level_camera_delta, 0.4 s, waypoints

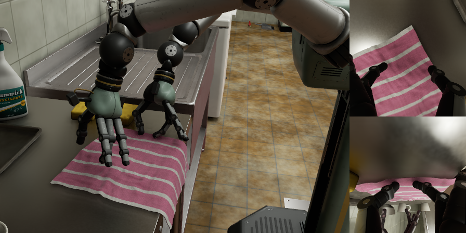R -49 509 912, -21 81 -55, 94 2 -33, 26, tips 0 -26 143, 23 99 132, 0 17 144, -23 97 134. L -176 460 743, -25 94 -22, -66 0 75, 84, tips 0 52 145, 23 -102 129, 0 -49 147, -23 -102 129. Camera 529, 2 45 89, 100 -4 0

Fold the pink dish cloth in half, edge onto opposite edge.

R501505501500500499528t500490503i500504496m500517503r500506495 L542498542511471492501t500500500m500500500
